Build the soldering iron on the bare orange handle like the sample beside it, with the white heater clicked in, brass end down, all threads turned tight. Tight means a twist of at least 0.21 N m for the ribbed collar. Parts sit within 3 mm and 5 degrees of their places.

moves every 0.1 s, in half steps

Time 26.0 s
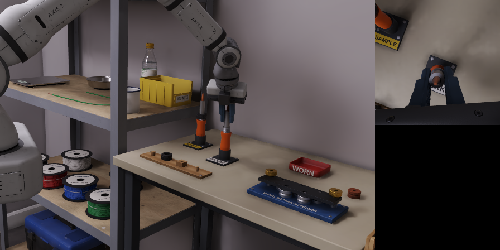C514 R536578575511592538596500472016e461472516

hold
hold
R498504499500502500513
hold
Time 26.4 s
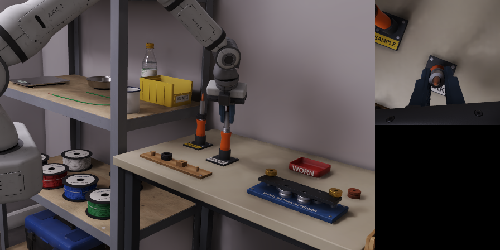C514 R536578575511591539596500472016e461472516

hold
hold
hold
hold
R497494488
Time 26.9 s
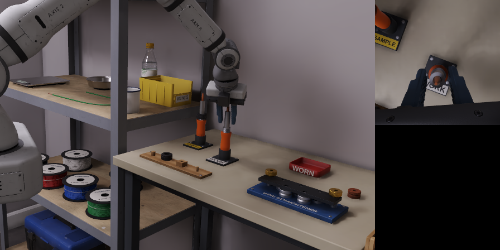C514 R535579575511592539596500472029e461472516

R490486466
R477478446496490499507
R462476443492474497500
R453484456485450494509
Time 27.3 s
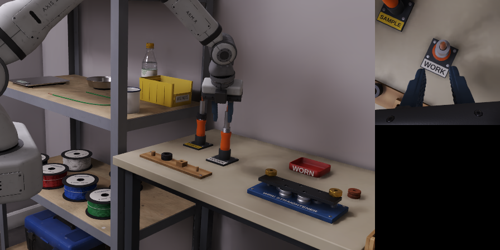C514 R530575565508593536599498483036e458466511

R450496474477426491500
R448504490471410489500
R448506497468404489500
R447508498468404489505
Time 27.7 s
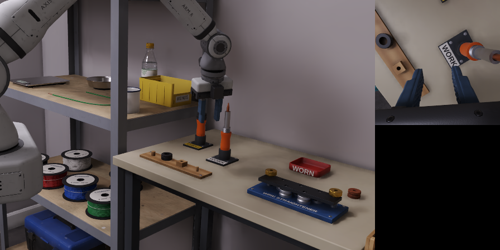C514 R519576562498598518588493546042e455464513

R450510498469404488500
R450516501474404488500
R449520502481404492500
R449528502489402495506
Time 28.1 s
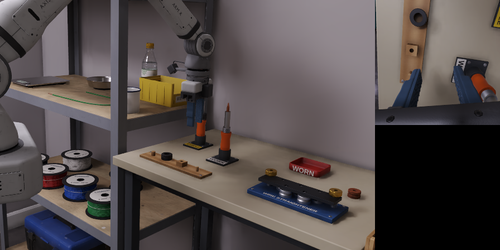C514 R509579562500600501538499593047e450463519

R448534504497400498500
R446540506500400500500
R448542507500400500503
R449544505500402500505
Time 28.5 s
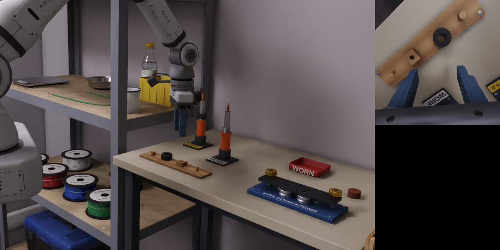C514 R498588564500600500468500595055e447463522

R451542506500404500500
R459536505500420500500
R470526503500442500500
R484514501500466500500
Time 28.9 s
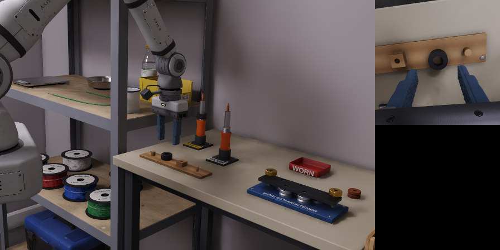C514 R491594565500600500425500567054e446464526

R493506500500484500500
hold
hold
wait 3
R502498501
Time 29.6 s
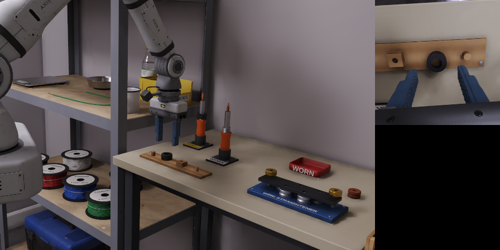C514 R490595565500600500423500564054e446464526

hold
hold
hold
R500522497
R500546497500500500495
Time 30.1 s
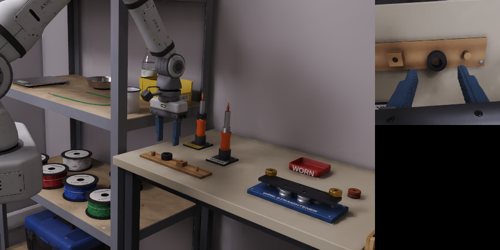C514 R490596565500600500423500564054e447465526

R500554497
R501544498
R500528497
R498514499
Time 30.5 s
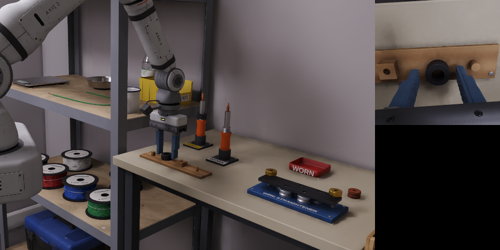C514 R491605564500600500423500564049e450471529

R500504500
hold
R500500500500500500460
R500500500500500500460
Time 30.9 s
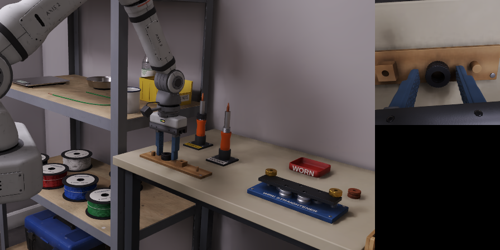C514 R491606564500600500423500564049e451471530

R500500500500500500460
R500498500500500500460
R498498499500500500462
hold
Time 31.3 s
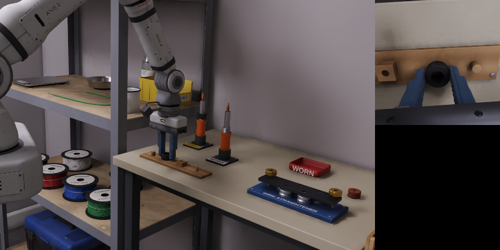C514 R490606564500600500423500564033e451471530

R500500500
hold
R500500500
hold
hold
